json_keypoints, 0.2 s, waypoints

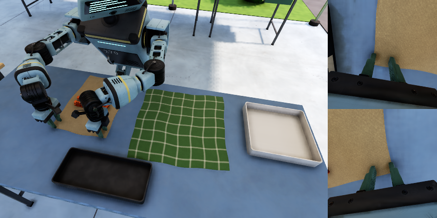R 661 -100 14, 0 1 -100, 100 1 0, 32. L 652 139 13, 0 -1 -100, -100 -2 0, 32. Base. Camera 1051 514 750, -63 -14 -76, -24 97 3
{"right": {"points": [661.1, -101.1, 133.5, 635.4, -100.4, 13.5, 687.1, -99.9, 13.5]}, "left": {"points": [652.4, 140.1, 133.4, 626.6, 138.9, 13.4, 678.3, 140.1, 13.5]}, "base": [0.0, 0.0, 0.000]}

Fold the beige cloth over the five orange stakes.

{"right": {"points": [657.3, -102.1, 129.5, 635.0, -101.1, 9.5, 679.8, -101.2, 9.5]}, "left": {"points": [649.0, 139.2, 127.4, 626.3, 138.1, 7.5, 671.0, 138.9, 7.4]}}
